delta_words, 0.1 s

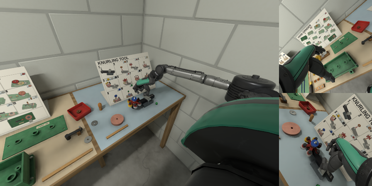R 29 425 539, 0 100 -1, -90 1 43, 16, tips 17 25 106, 17 68 108, 6 43 75, -10 40 66, -21 39 59. L -458 267 74, 0 100 0, 61 0 -79, 96, tips 15 12 123, 21 -106 124, 4 -106 125, -13 -107 122, -28 -104 102. Base. Head -38 34. Camera 1369, 3 61 79, 100 -4 0

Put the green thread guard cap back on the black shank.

R right 13 away 2 cw 10 close 1t500500500i500500500m500500500r500500500l500500500 L right 0 B500500500 E501500
